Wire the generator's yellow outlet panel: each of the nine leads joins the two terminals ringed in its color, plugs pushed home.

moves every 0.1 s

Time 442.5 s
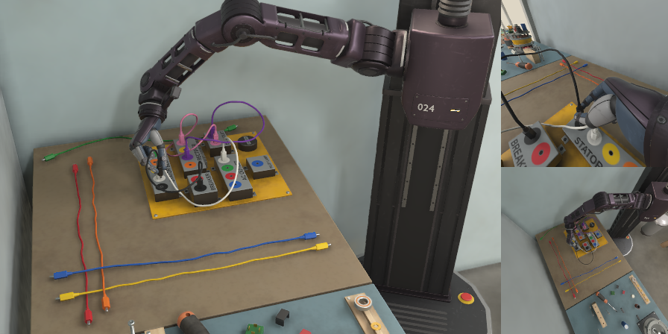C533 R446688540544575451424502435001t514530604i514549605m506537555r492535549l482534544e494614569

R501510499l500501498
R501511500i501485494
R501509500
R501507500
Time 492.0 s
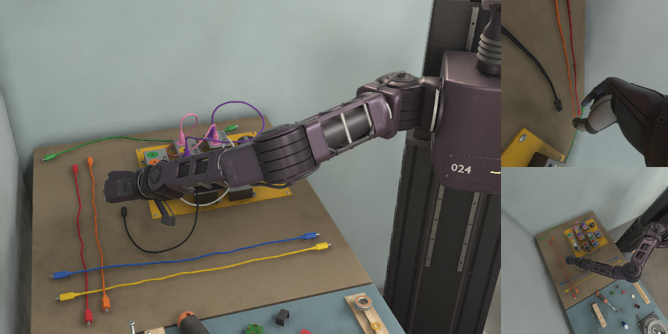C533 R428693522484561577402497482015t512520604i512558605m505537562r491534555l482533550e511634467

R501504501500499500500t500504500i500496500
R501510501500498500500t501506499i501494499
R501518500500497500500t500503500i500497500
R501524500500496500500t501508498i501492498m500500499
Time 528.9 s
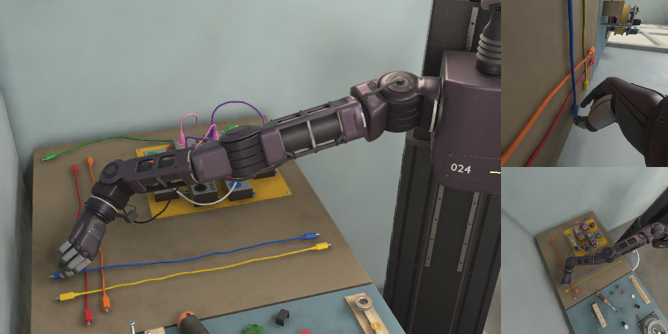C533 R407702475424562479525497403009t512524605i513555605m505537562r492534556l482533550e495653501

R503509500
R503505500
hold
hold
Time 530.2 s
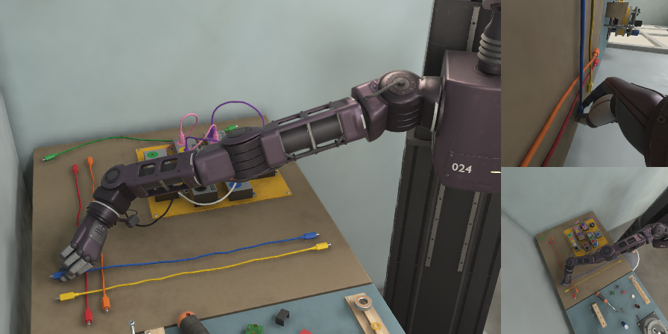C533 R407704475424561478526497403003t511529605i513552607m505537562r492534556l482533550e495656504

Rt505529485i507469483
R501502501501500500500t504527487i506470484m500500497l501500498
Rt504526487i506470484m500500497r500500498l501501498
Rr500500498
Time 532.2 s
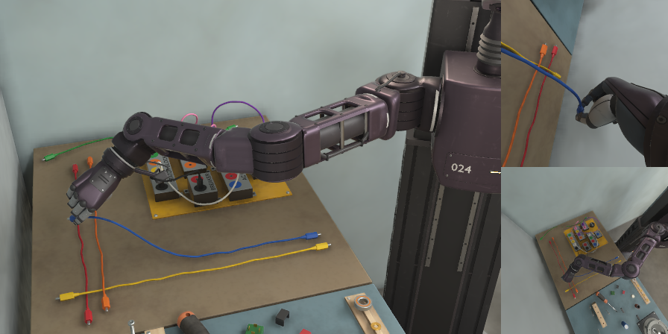C533 R416677484440578519466497406001t511530604i516549606m505538552r491536547l482535543e508634471

R513481511497521493500t504520492i501480491
R514486511497521492500t504523490i501478489e511484490
R515491513497521493500t505515494i497485493
R515495515496520493500t507511497i498489496
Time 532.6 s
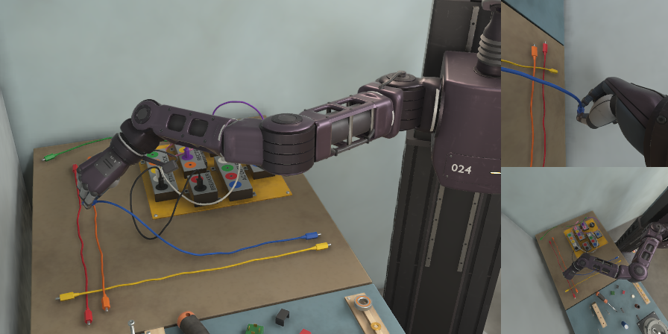C533 R423672490456585531439497421001t510530604i516549605m505538552r491536547l482535543e512628466

R516496515496520494500t507512496
R516497515495520494500i500489496
R517497516495520495500t502513496
R517497516494520495500
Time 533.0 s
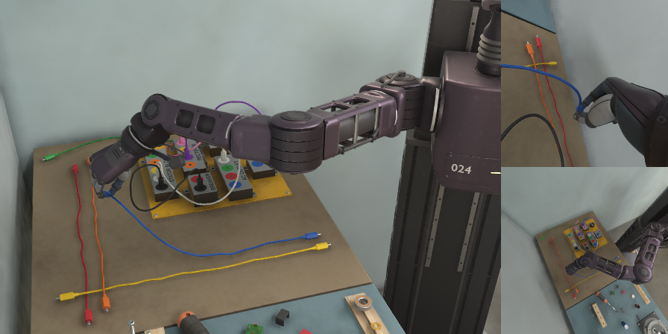C533 R429671496472590534420498440001t515530605i513549606m505538552r491536547l482535543e515626464

R517497516494520495500e504490498
R516496516493520496500t499512496
R516496516493520496500
R517497517493520497500
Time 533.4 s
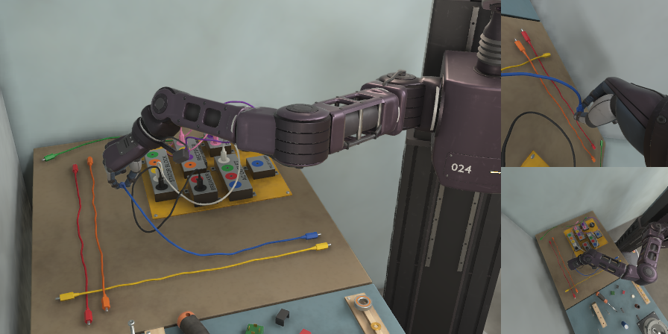C533 R435670501486594531407498463001t514530605i513549606m505538552r491536547l482535543e517622462

R517497517493520497500
R517497517493520498500
R517497516493519498500
R517497516493519499500
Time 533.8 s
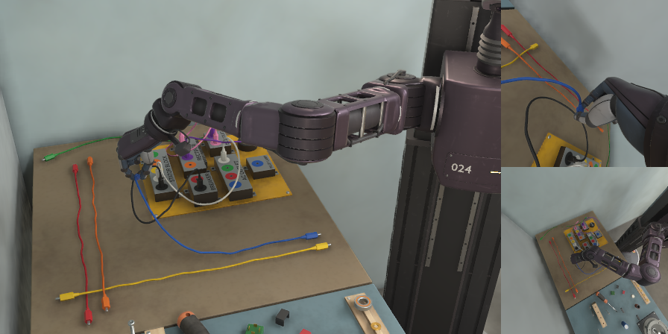C533 R441669507494597525401498486001t514530605i513549606m505538552r491536547l482535543e519620462

R517497517492520499500
R517497517492520500500e502492501
R517497517493520500500
R514497514494516500500t499512496
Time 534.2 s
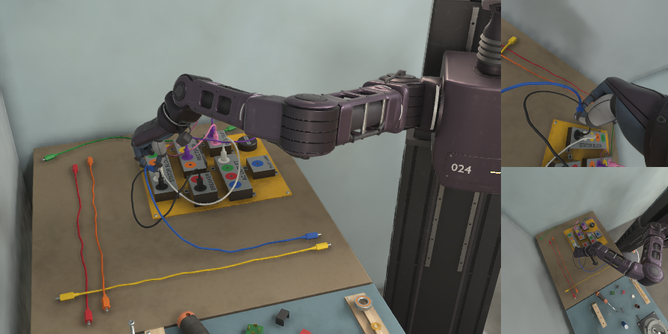C533 R448668514501599515401498516001t514530605i513549606m505538552r491536547l482535543e520617462

R509498508497509500500
hold
hold
hold
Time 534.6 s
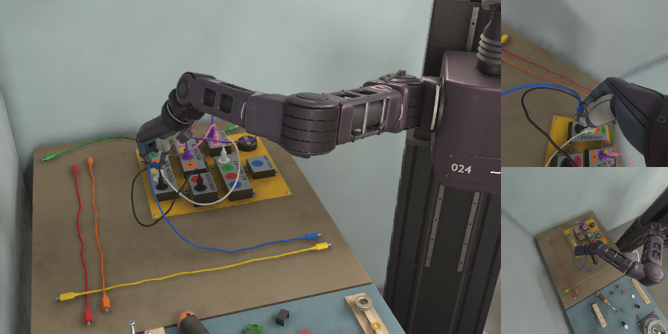C533 R449668515501599513402499520001t513530605i513549606m505538552r491536547l482535543e520616462

hold
R507498506497507501500
R513498512494515502500
R518497517493520502500
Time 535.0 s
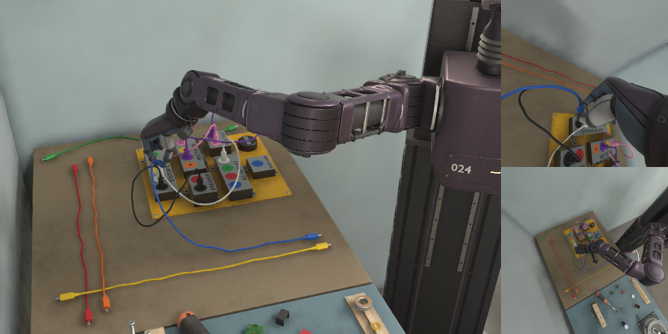C533 R452668517501600508405499532001t513530605i513549606m505538552r491536547l482535543e521616461

R519497517493520503500
R519497517493520503500t499512496i502488496
R518497517493520504500
R518497517494520504500
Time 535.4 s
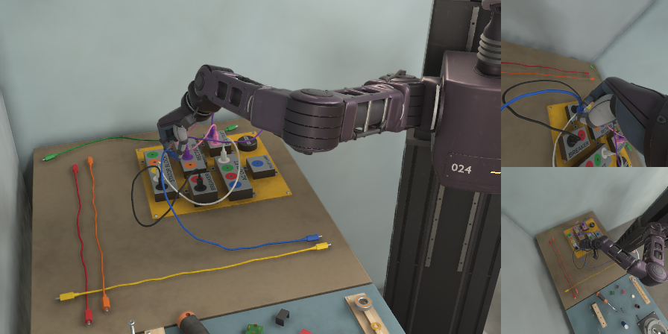C533 R459667524497600499417499556001t512530605i514550606m505538552r491536547l482535543e522615461

R518497517494520504500
R519498517494520505500
R519498516494520505500
R519498516495520506500e502496500
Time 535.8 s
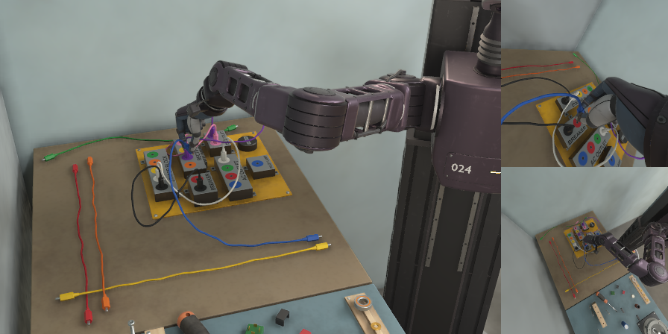C533 R465666530490599492435499576001t511530604i514550606m505538552r491536547l482535543e522614461

R519497516495520506500
R519497516496520506500
R518497516496519506500
R518498515497520506500
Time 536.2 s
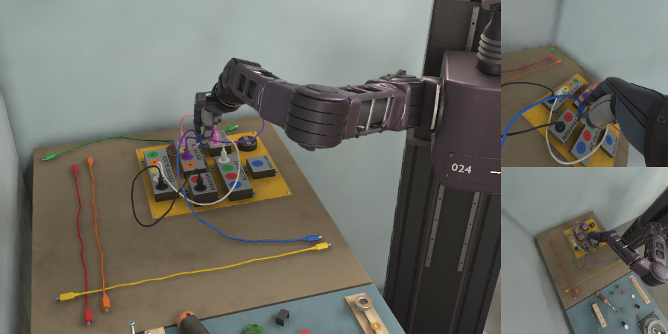C533 R472665536479597491457499590001t511530604i514550606m505538552r491536547l482535543e523613461

R519498515497520507500
R519498515498520507500t502512496
R519497516498520507500
R519498516499520508500
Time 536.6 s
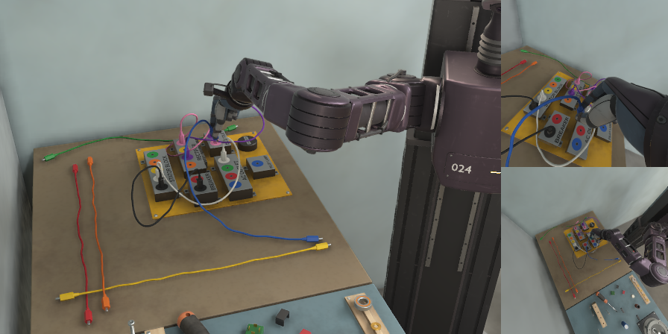C533 R478664542468594495483500599001t511530604i514550606m505538552r491536547l482535543e523614460

R519498515499520508500
R519498514500520508500
R519497514500520507500
R519498515501520507500
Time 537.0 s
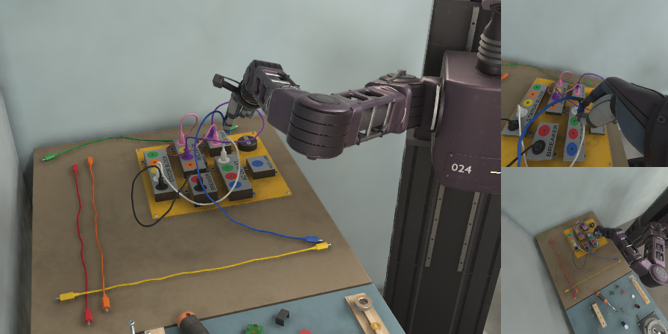C533 R485664548458591504510500600001t511530604i514550606m505538552r491536547l482535543e524616459

R518499515501520507500
R518501515502520508500
R518504514502520508500t503512496
R518513514503519507500
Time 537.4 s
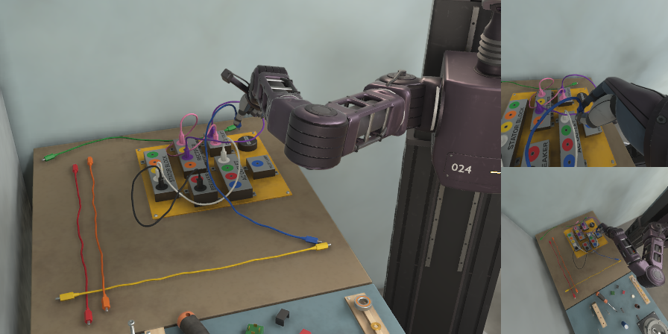C533 R491664554451585518536500593001t512530605i514550606m505538552r491536547l482535543e523620458

R519522514503520507500
R518531515504520507500
R518535514504520506500
R517536513504518506500
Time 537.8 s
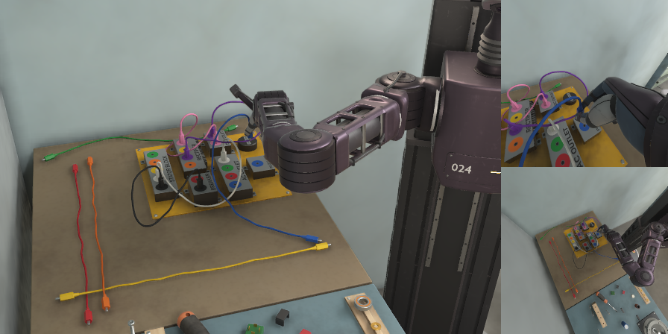C533 R498676560452580536559499581001t512530605i514550606m505538552r491536547l482535543e520632459

R515531511503516505500t502515495i502486495
R511523509502512504500t502517493i502483493
R507514506501508502500t503520492i503481492
R504506502t502512496i502488496
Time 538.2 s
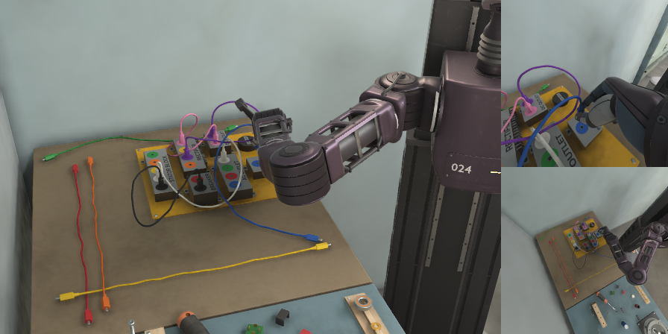C533 R502684563454576545570500572001t512531604i513550606m505538552r491536547l482535543e517639461

hold
hold
R501500500
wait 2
R501504500t502515494i503484494
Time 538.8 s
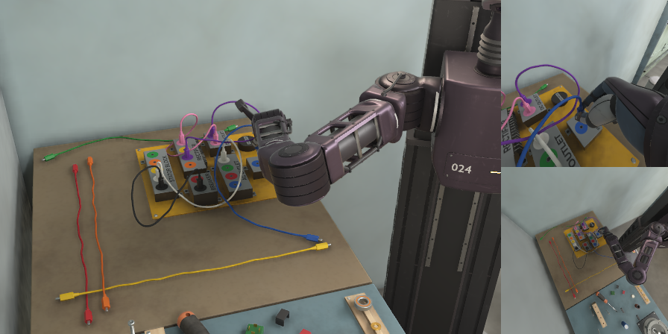C533 R502685563454577545570500571001t512530604i513550606m505538552r491536547l482535543e517639461

R500509500498500499500t502516494
R500515500497500498500i503483493
R500517499497500498500
R501516499498500499500
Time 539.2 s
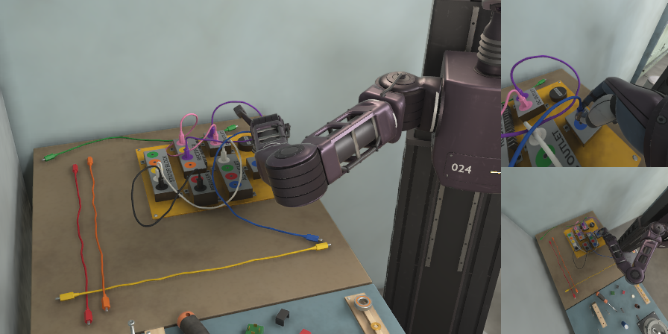C533 R502690563456579543570501571001t512531604i514549606m505538552r491536547l482535543e516641462

R501511499
R501508500
R501506500
R501505500
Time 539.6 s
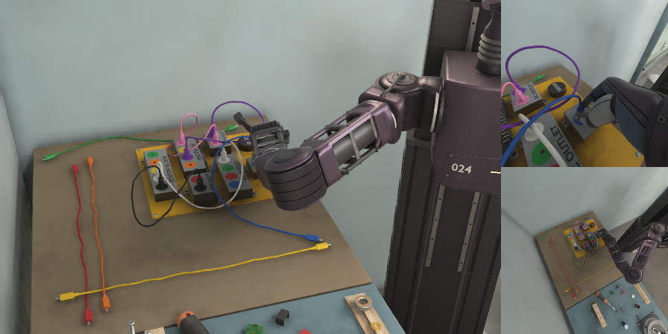C533 R502693563456579542570501571001t513530604i514549606m505538552r491536547l482535543e516643462

R501504500t502520492i502481492
R500504500t502523489i503478489
Rt502526487i502475487
Rt503529485i501472484
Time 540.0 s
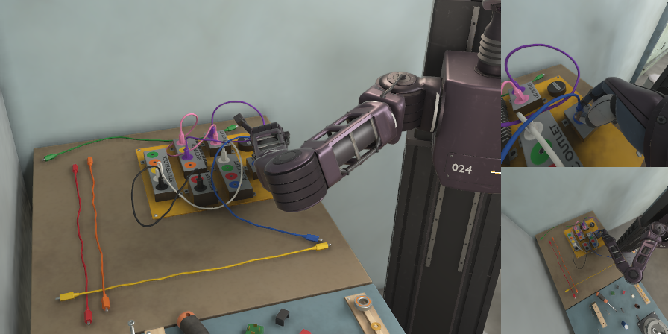C533 R502694563455579543570501571000t514531604i515549606m505538552r491536547l482535543e516643462

Rt503531483i504469482
Rt504532482i506468481
hold
R501503500499496499500
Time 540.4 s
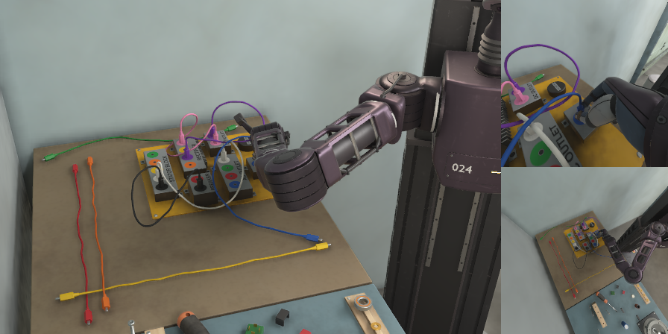C533 R502694563455579543570501571000t514532604i514549605m505538552r491536547l482535543e516643463

R501504501499488499500
R502504501499481500500
R500504501499477500500
hold
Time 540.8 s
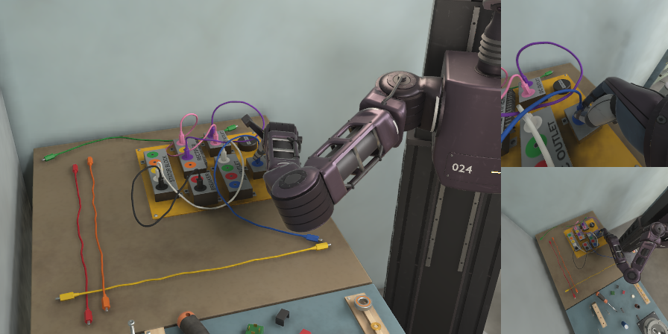C533 R502694563450579535558501581000t516532604i513549605m505538552r491536547l482535543e519656462

R498503498499501500500
R499504497499515500500t500532482
R498504496500521500500e479437505
R497504496499521500500e481445509
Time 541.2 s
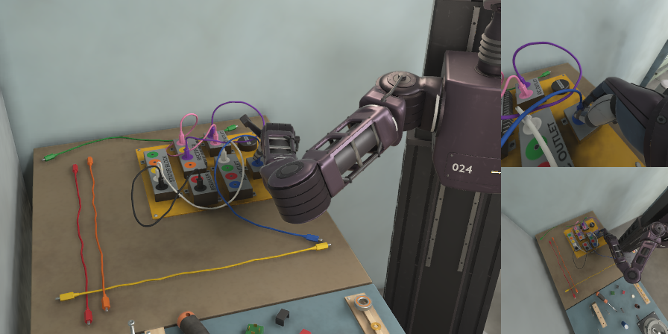C533 R502695563451579536561501579000t516532604i513549605m505538552r491536547l482535543e516646462

R495504497499521500500e491480506
R495503498499522500500e499512502
R496503498500523499500e502527500
R498503498500514499500
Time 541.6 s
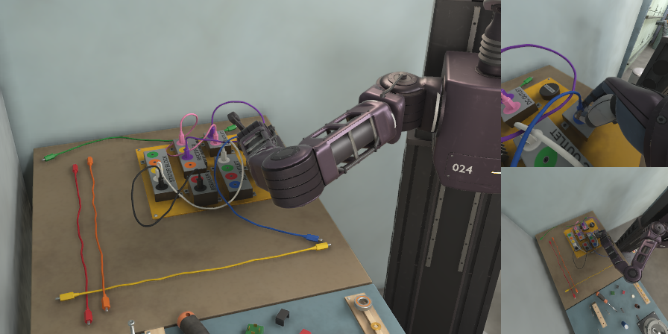C533 R502695563465579550583502555000t514532604i514549605m505538552r491536547l482535543e514644464

R500504499500498500500
R501504500499484501500
R501504500499479500500t501531482i507467480
R501504500500482499500e493476506
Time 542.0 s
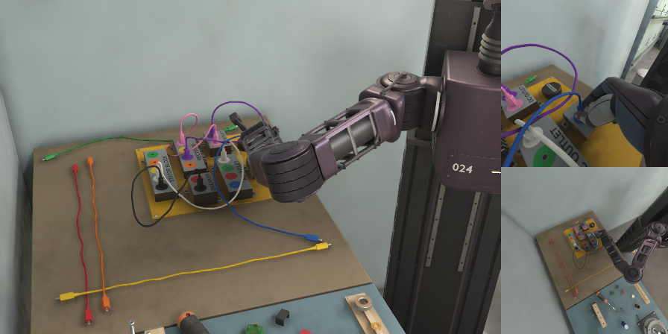C533 R502695563459579546576502565000t514532604i514549605m505538552r491536547l482535543e513639465

R501504500
hold
R500503499499499500500
hold
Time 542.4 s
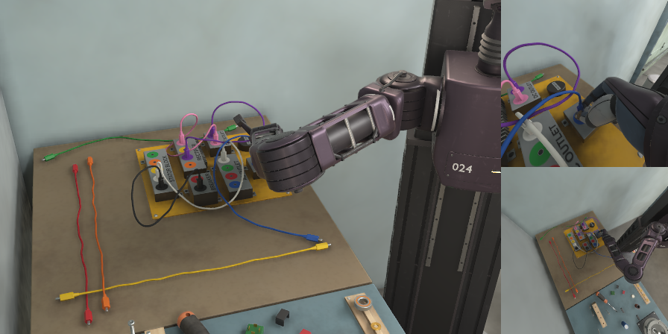C533 R502695563456579543570501571000t514532604i513549605m505538552r491536547l482535543e513636465

hold
R501505499499492500500
R501506500499484500500
R501506500499478500500t500531482
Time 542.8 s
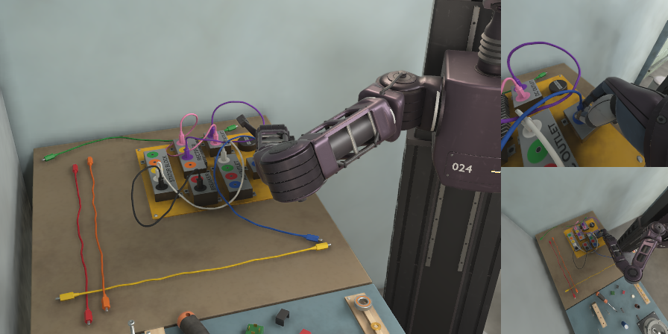C533 R502695563453579540566501575000t514532604i513549605m505538552r491536547l482535543e515643463

R499506500499479499500
R498506499499492499500
R498506498499508499500
R497506497499519499500e479441506
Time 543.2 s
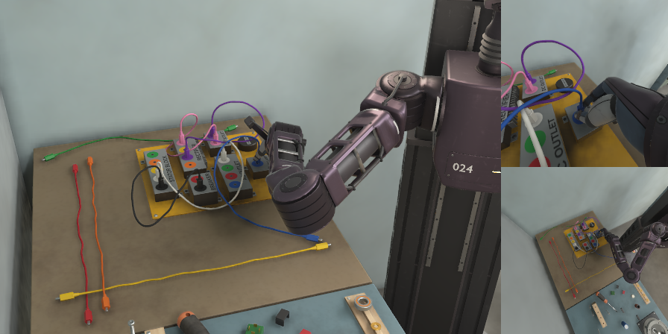C533 R502695563448579533555501583000t515532604i513549605m505538552r491536547l482535543e518652462

R496507497499521500500t498531483
R495507497499519500500t503532482e487469510
R496506497499517500500e500506501
R498504498500518499500e507531494
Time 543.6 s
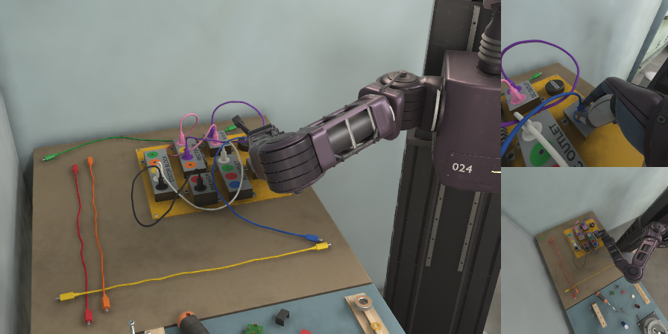C533 R501696563459579545575501567000t514532604i514549605m505538552r491536547l482535543e513638465

R497504498500520500500
R498504499500515500500
R500505500499500500500
R501505500499487500500
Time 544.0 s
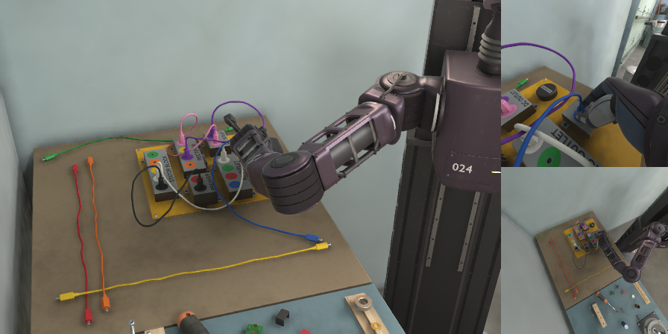C533 R501696563466579552585501553000t512532604i514549605m505538552r491536547l482535543e514645464

R501505500499481500500
R501505500499481500500e490469510
R501504500499488499500e493481507
R500504500500495499500e497496504
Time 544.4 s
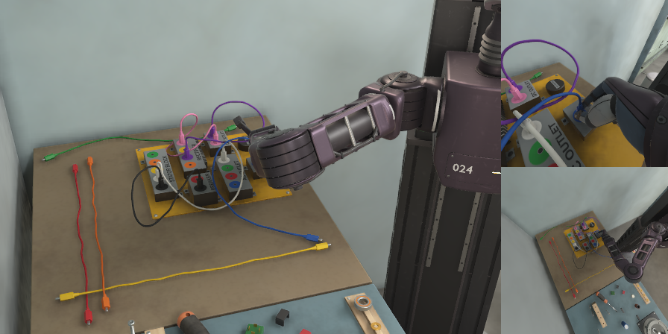C533 R502696563456579543571501571000t515531604i514549605m505538552r491536547l482535543e512635466

Re498500503
hold
hold
hold
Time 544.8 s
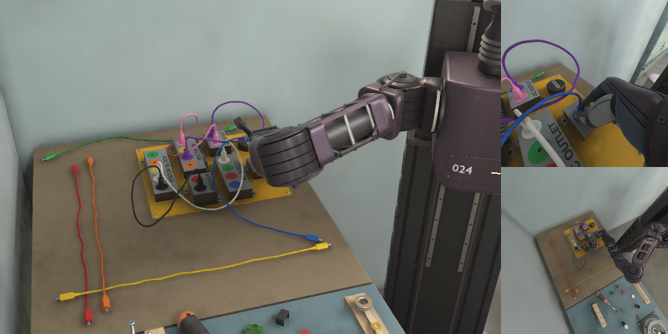C533 R502696563456579543570501571000t515531604i514549605m505538552r491536547l482535543e512634466

R501505500499492500500
R501505501499484500500
R501505501499478500500
R500506501499479499500t501533482i506470482
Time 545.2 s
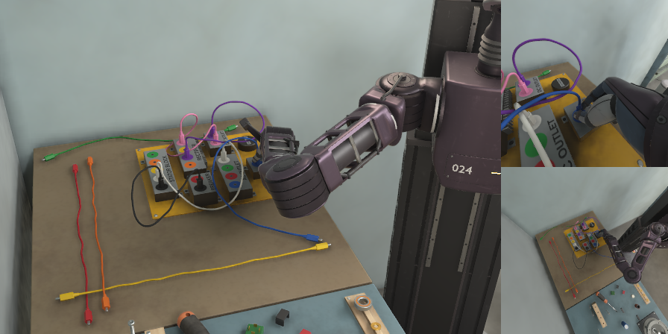C533 R502696563449579535558501581000t516530604i514548605m505538552r491536547l482535543e517650462

R498506500499492499500
R498506499499508500500
R497506498498519500500e476438508
R497506498499522499500
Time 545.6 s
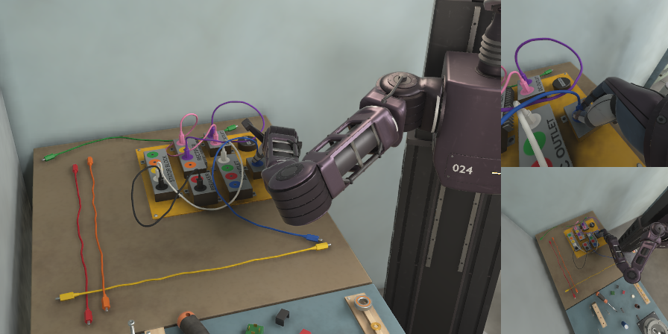C533 R502696563451579537561501579000t517530604i514547605m505538552r491536547l482535543e516646463

R497506498499518499500t499534481e474434526
R496506499499512501500t501534481i506470481e491483512
R496506499499510501500e506526492
R497506499499512500500e509539489
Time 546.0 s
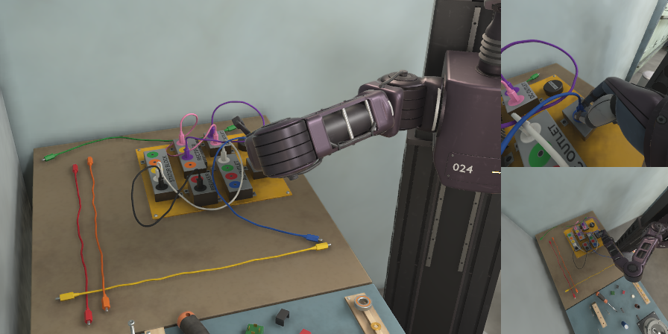C533 R502696563459579546575502566000t515530604i514548605m505538552r491536547l482535543e511633467

R497507499499516499500
R497507499499517499500
R498507500499505499500
R499507501499491500500
